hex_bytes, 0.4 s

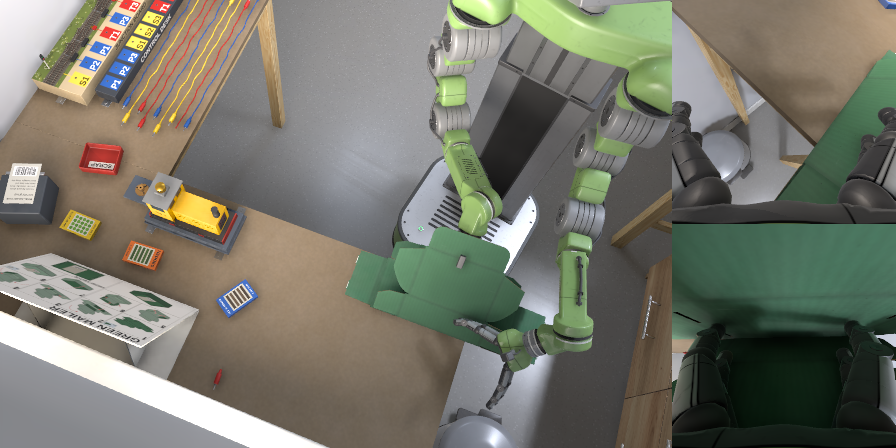R 296 1433 392, -28 64 -72, 93 0 -36, 126, tips 18 -74 147, 18 75 146, -18 74 147, -18 -74 147. L 346 1426 230, -74 65 -17, -35 -16 92, 126, tips 18 101 127, 18 -100 130, -18 -101 130, -18 99 132. Base. Camera 2281, 2 92 38, 100 -2 0

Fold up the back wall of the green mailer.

8008008008008008000FA8008008008007F380D80080080080080080097469089C7269C58A10008008008008008008008008008008008117E2800800800
